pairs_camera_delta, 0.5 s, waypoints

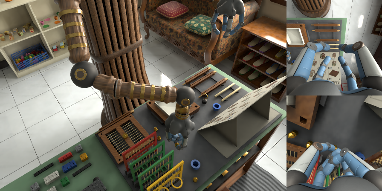R 161 228 1036, -2 79 61, 33 58 -75, 10, tips 0 -9 173, -26 0 112, -1 20 180, 16 0 145. L 423 -332 1117, 7 68 73, 16 -73 66, 46, tips 0 33 179, 33 0 179, 0 -33 179, -33 0 179. Base. Camera 973, -7 -68 -73

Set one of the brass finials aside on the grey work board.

R: position x=+1 y=+10 z=+12 rotation rx=-3.5 ry=+0.4 rz=-0.1 grip=-10 thumb thumb_x=+0 thumb_y=+7 thumb_z=-5 index index_x=+0 index_y=+0 index_z=+2 middle middle_x=+0 middle_y=-11 middle_z=-5 ring ring_x=+6 ring_y=+0 ring_z=-7 | L: position x=+0 y=+0 z=+0 rotation rx=+0.1 ry=+0.1 rz=-0.1 grip=+1 index index_x=+0 index_y=+0 index_z=+0 middle middle_x=+0 middle_y=+0 middle_z=+1 ring ring_x=+0 ring_y=+0 ring_z=+1 | base forward=+0 left=+0 turn_left=+0.0
